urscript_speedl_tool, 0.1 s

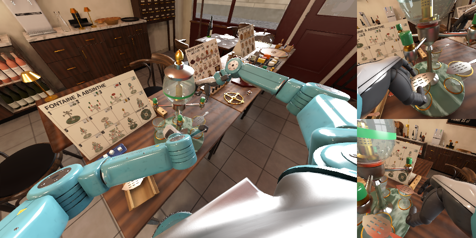R 91 394 489, -33 87 -37, -76 -1 65, 25, tips 16 19 107, 17 75 108, 6 43 74. L 5 438 292, 35 86 36, 74 -1 -67, 21, tips 17 -21 107, 17 -71 108, 6 -44 67. Base. Camera 573, 0 74 67, 100 0 0

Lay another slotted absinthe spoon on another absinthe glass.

speedl(in_tool([0.000, 0.000, 0.000, 0.00, 0.00, 0.00]), a=5) # right
rq_move(187) # right
set_thumb([0.000, 0.000, 0.000]) # right
set_index([0.000, 0.000, 0.000]) # right
set_middle([0.000, 0.000, 0.000]) # right
speedl(in_tool([-0.006, -0.001, 0.015, 0.00, 0.00, 0.00]), a=5) # left
rq_move(209) # left
set_thumb([0.000, 0.000, 0.000]) # left
set_index([0.000, 0.000, 0.000]) # left
set_middle([0.000, 0.000, 0.000]) # left
set_base([0.000, 0.000, 0.00])
